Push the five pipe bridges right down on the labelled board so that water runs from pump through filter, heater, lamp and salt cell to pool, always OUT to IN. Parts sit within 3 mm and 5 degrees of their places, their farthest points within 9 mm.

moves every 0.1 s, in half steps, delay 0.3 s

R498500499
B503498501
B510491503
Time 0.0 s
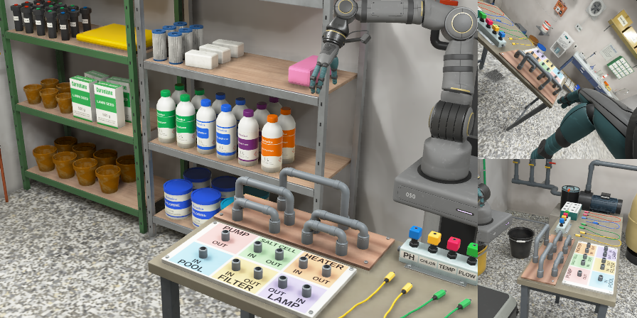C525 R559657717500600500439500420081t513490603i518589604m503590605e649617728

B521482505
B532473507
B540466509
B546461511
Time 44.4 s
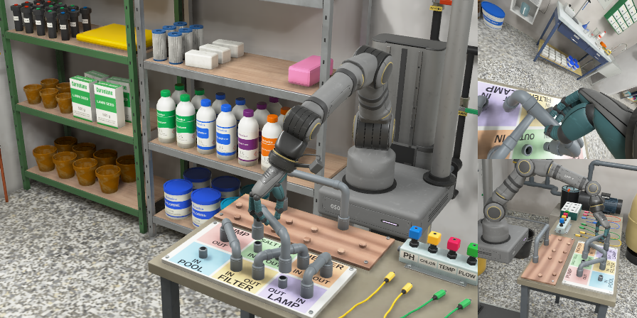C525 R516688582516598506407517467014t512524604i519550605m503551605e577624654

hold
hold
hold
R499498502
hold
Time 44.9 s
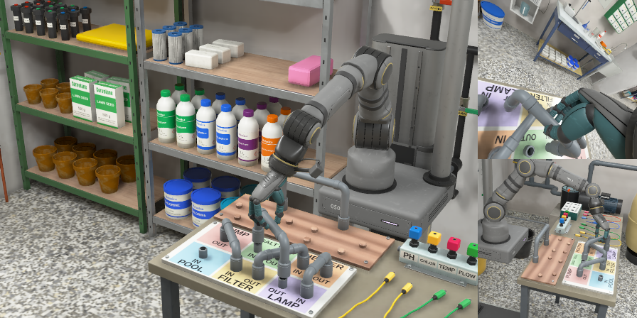C525 R516689582516598506407517467014t513524604i519550605m504551605e577625654

hold
R499500502
R496506502503502499500
R496510502
R496514502504502498500
R496514502
R499514502
R499514502
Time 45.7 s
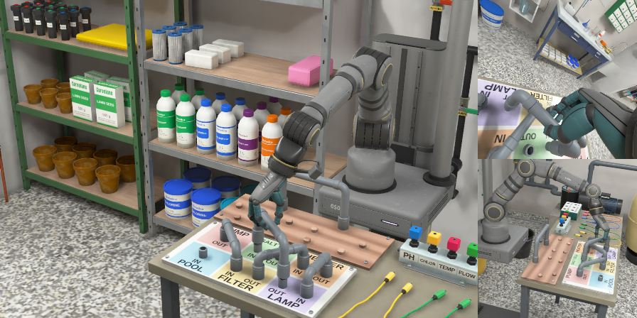C525 R516690583517598507407518468014t513524604i519550605m504551605e577625653

R499514502
R499516502
R499516502
R499518502
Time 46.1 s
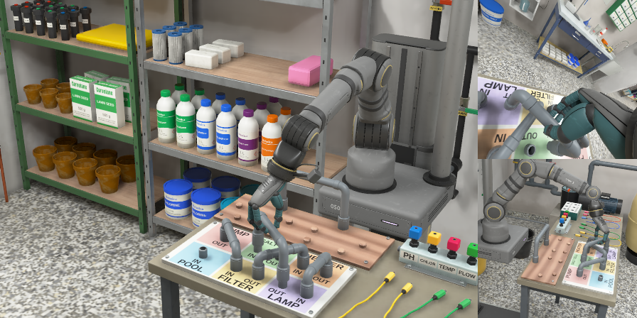C525 R515693583517598507407519468014t513524605i519550605m504551605e576626652

R499518502
R499520502
R497520501
R497518501
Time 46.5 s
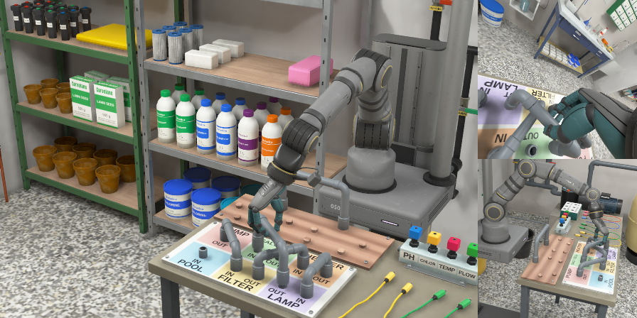C525 R515695583517598507407519468014t514524605i519550605m504551605e576626652

R497514501
hold
R499508502t502518494i498490496
hold
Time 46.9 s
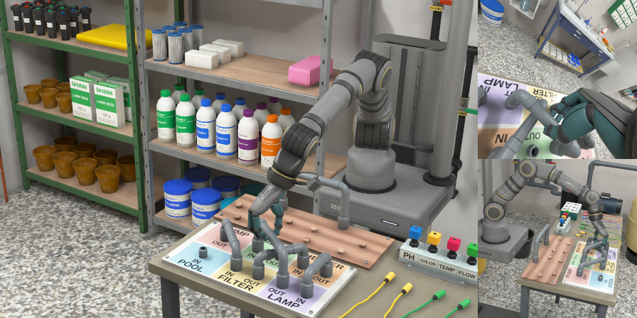C525 R515697583517598507407519468014t514524605i519550605m504551605e576626651

hold
R499506502t501511497i500494498m500497499
R499502502t500502500i501499500m500499500
R499500502t500499500i501501500m500501500
R499496502t500499500i500501500m500502500
R499484502t500498500i500502500m500502500
R501466503t500498500i500503500m500503500
R506446513500496500500t500494500i500509500m500507500
R513434529500490500500t500496500m500507500
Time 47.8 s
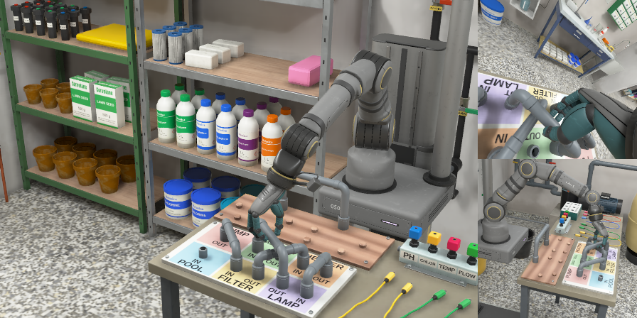C525 R515697583518598507407519468019t513521605i518552605m504553605e576626652

R527442557500482500500t500498500
R539458583500474500500
R551474604500466500500
R558486615498462499500m499501501
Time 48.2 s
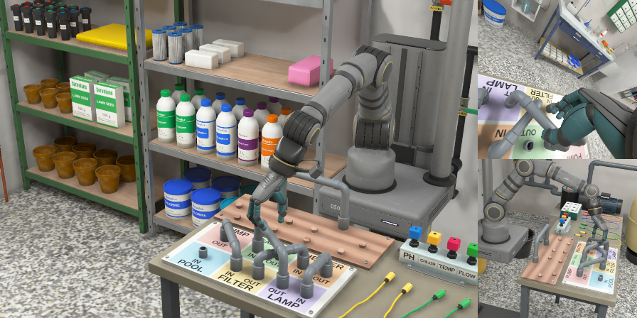C525 R517688586517598508408519464030t513517605i518561605m504560605e578622657

R560490619500462500500
R559494620500462500500
R559494620500460500500
R559494620500460500500
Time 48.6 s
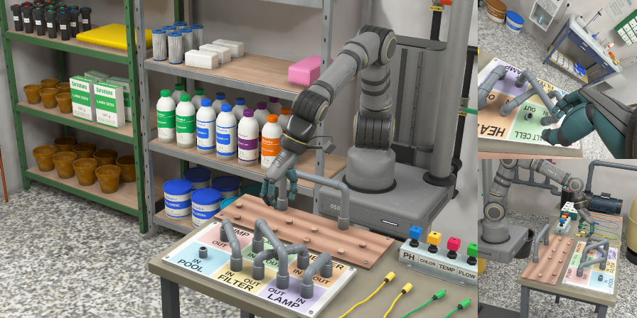C525 R525685601515598510416518450031t513517605i518561605m504561605e581616672

R559492620500460500500
R559494618500462500500
R552494605501466498500
R543496588501472498500
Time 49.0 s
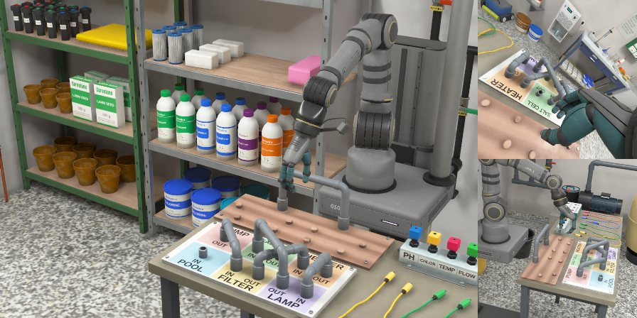C525 R536683623512599512430517430031t513517605i518561605m503561606e588614701

R531496562501480498500
R518498541501486498500
R508498521
hold
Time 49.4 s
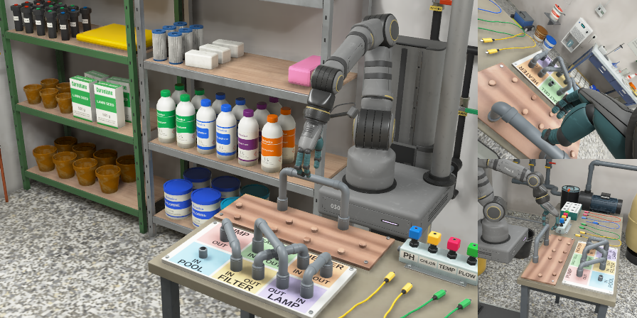C525 R544683638510599513443516420031t513517605i518561605m503561606e593620719

hold
hold
hold
hold
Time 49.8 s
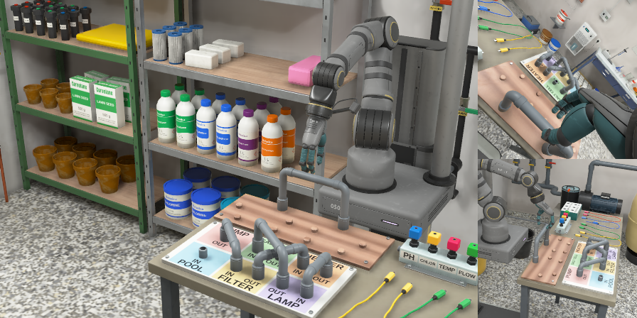C525 R545682640510599514446517418031t513517605i518561605m503561606e594622722

hold
R498500496
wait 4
R498512499
R498524499t500501500m500499500
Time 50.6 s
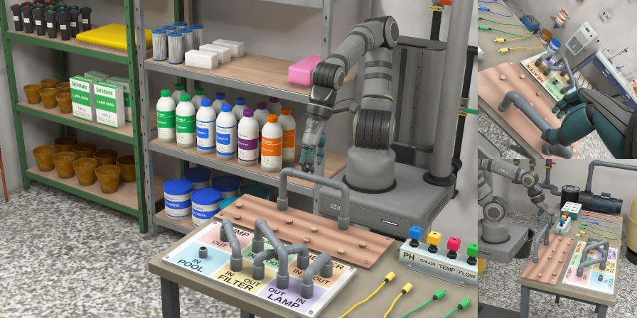C525 R545682640510599514446517418031t513517605i518561605m503561606e594622722

R498538499t500506499i499497499m500497499
R498544499t500503500i500498500e491496495
R498538499t500505500i500496500m500494500
R498526499t500504500
R498514499t500504500i500496500m500495500
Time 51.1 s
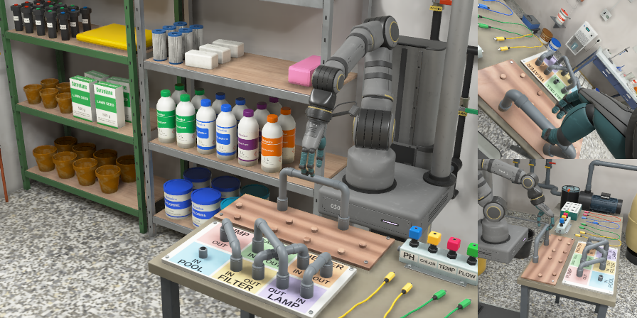C525 R545686640510598514446517418027t513520604i518560605m503559605e594621721

Rt499504500i500496500m500494500
Rt499499500i500496500
R498502499502500501500i500496500m500500499
Ri500496500m500501499
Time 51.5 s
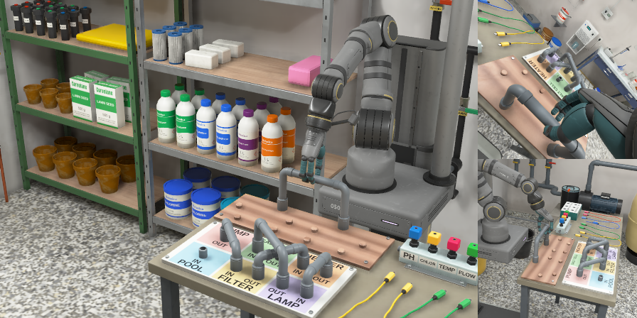C525 R545690640510599514446517418019t513524605i518556605m503554605e593621721

Ri500496500
Rt500505499i500499500m500499500
Rt501512497i499495498m500496499
Rt502518495i499491496m500494498
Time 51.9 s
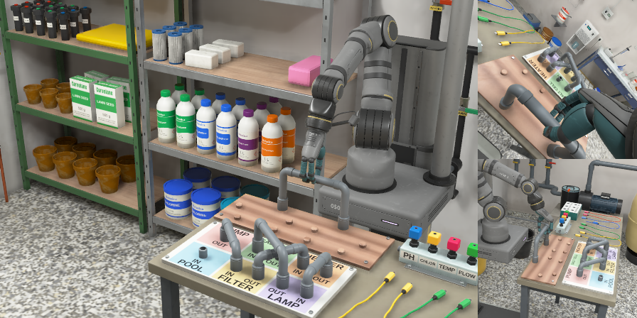C525 R545691640509598515445517418018t512522605i518552605m503553605e593621721

Rt502518494i499489496
R498492499m501494498
R498476499
R493456491500498500500
R483434481500494500500
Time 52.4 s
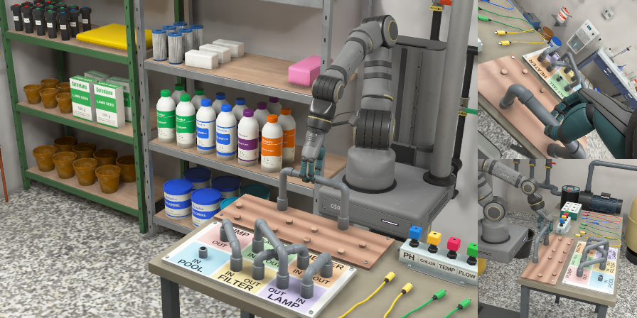C525 R545691640509598515445518418015t513524604i517551605m503552605e593621721

R467428462500488500500
R445436440500480500500
R426452420500474500500
R415464408500470500500
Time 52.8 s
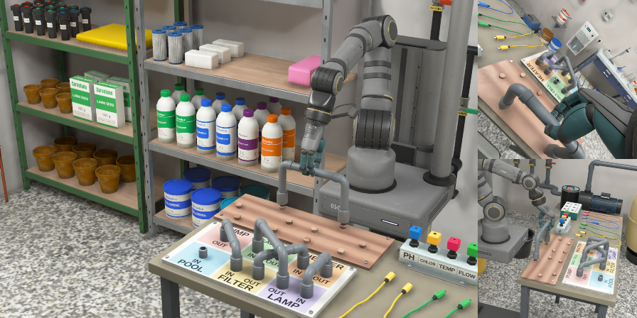C525 R543682638509598515448517417014t513525604i517552605m504552605e591620720

R410472404500470500500
R409474403500468500500
R408472400499468502500
R406468399498468503500
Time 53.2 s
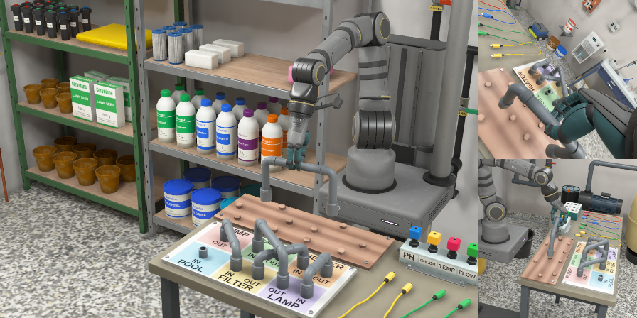C525 R531675625508598517461518410014t513525604i517552605m504552605e583615703

R407468397495468504500
R407474397496466502500
R414494401497468501500
R423520413498470499500
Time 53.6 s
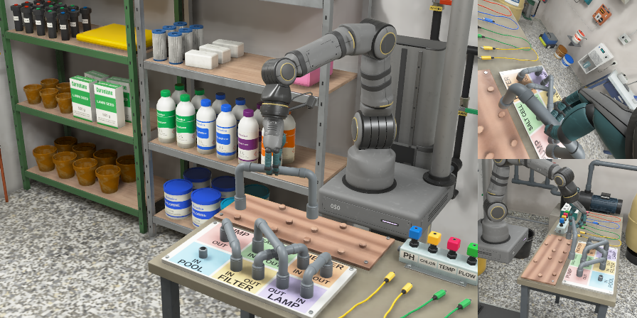C525 R516670610504598518476519405014t513525604i517552605m504552605e582616671

R441548435498478499500
R460566458498486499500
R478566478
R490550489
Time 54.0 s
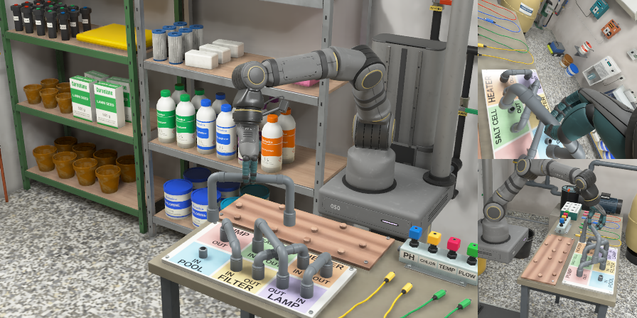C525 R504670597502598518491518402014t513525604i517552605m504552605e572625655

R498530496
R498514499499500502500t501516496i500488496m500493497
hold
hold
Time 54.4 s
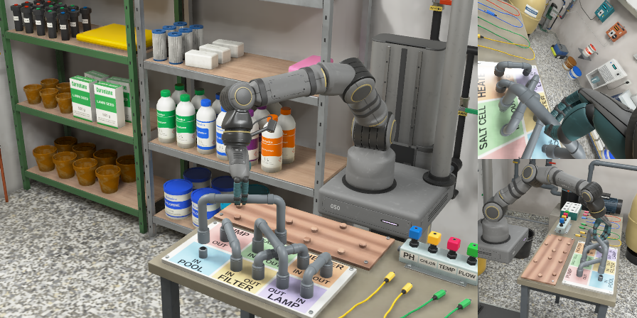C525 R501680593501598518496518402014t513525604i517552605m504552605e566632650

hold
hold
hold
R501498503
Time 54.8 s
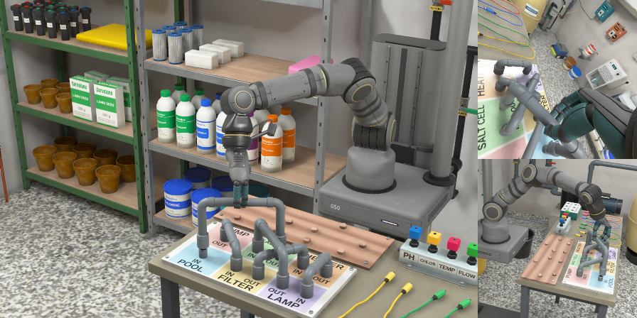C525 R500682593501598517496517402015t512524605i518551605m504552605e566632650

hold
hold
hold
hold
R500500500
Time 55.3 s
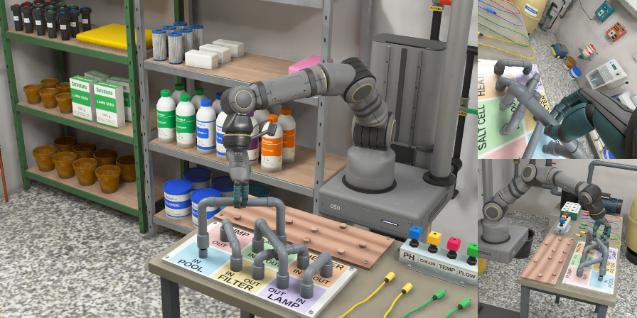C525 R501682593501598517496517402015t512524605i518551605m504552605e566631650

R500506500503500502500
R502510501505502503500
R501514503
R501514503
R499514502
R500514500
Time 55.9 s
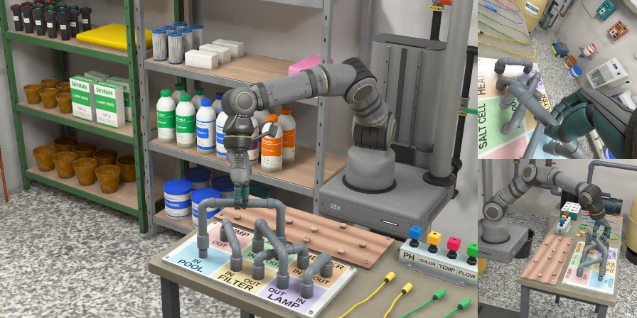C525 R501683593500598519495519402015t512524605i518551605m504552605e567631649

R500514500
R500514500
R500516500t502517494i499490496
R500518500
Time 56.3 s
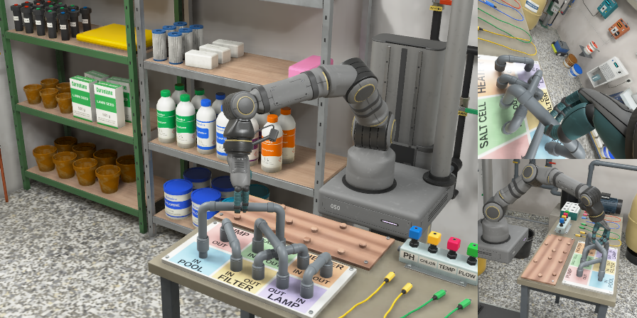C525 R501685593499598519494519402015t512524605i518551605m504552605e567631649

R500518500
R500518500e505506491
R500518500
R500518500
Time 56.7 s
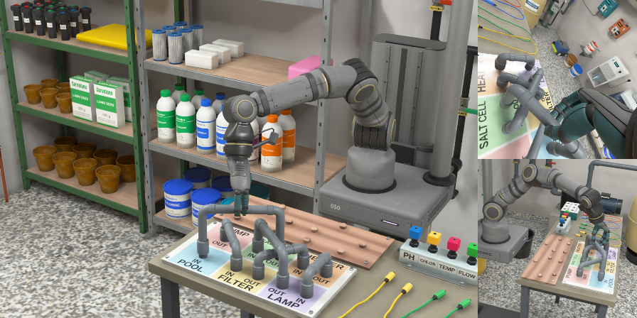C525 R501687593499598519494519402015t512524604i517551605m504551605e567632649

R500518500
hold
hold
hold
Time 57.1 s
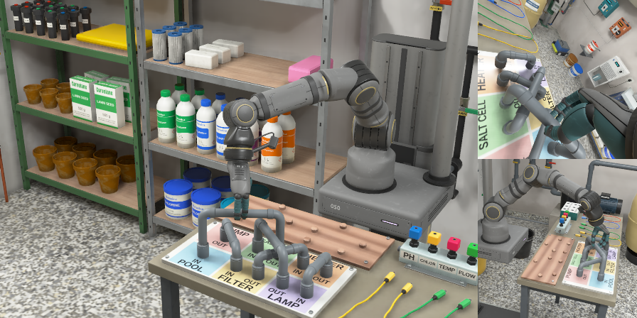C525 R501690593499598520494519402015t512524604i517551605m504551605e567632648

Rt502513497i500493498m500496499
R499502502t501504499i500498499m500499499
R499500502t500499500i500501500m500501500
R499496502t500499500i500501500m500501500
R499482502t500498500i500502500m500502500
R501462503t501500500i499500500m500501500
R506432513t500496500i500504500m500504500
R515412525t500492500i500510500m500510500
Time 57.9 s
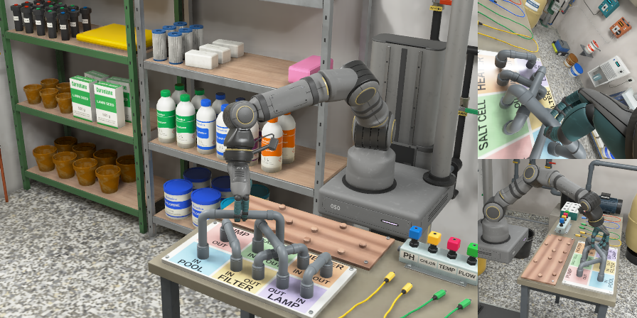C525 R501690593499598520494520402018t512522605i518552605m503553605e567633648

R524412542t500492500i501512500m500511500
R532426551
R528450547
R521470535t501499500
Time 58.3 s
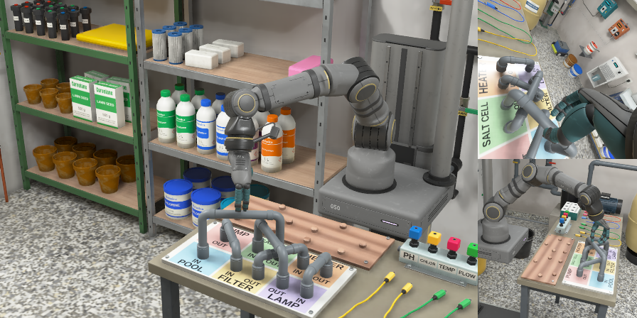C525 R502682594499598520494519402026t512518605i517557605m503557605e568630650

R510484518
hold
R501498503
hold
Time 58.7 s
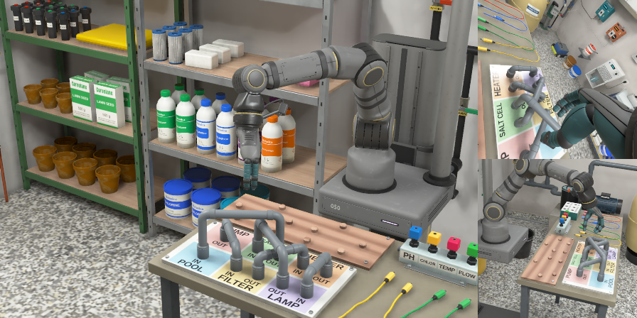C525 R506672602499598519494519402039t512513605i518565605m503565605e573624656

hold
hold
hold
hold
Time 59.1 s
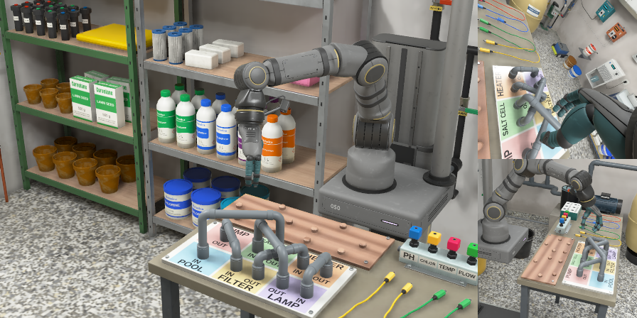C525 R507671603499598520494519402040t513513605i518565605m503565605e574623657

hold
hold
hold
hold
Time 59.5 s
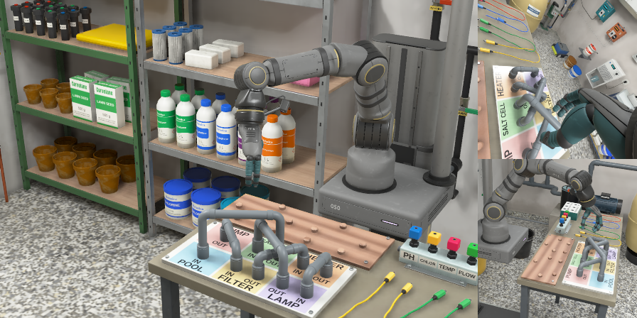C525 R507671603499598520495519402040t513513605i518565605m503565605e574623657

hold
hold
hold
hold
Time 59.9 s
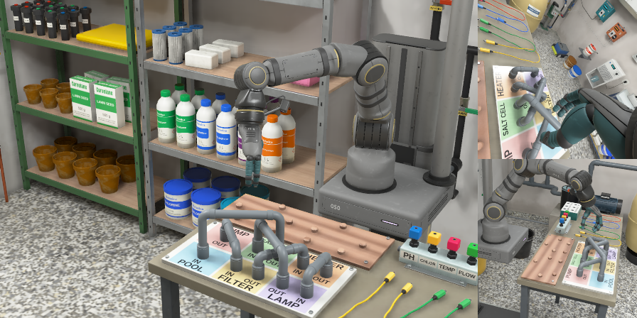C525 R507671603499598520495519402040t513513605i518565605m503565605e574623657

done
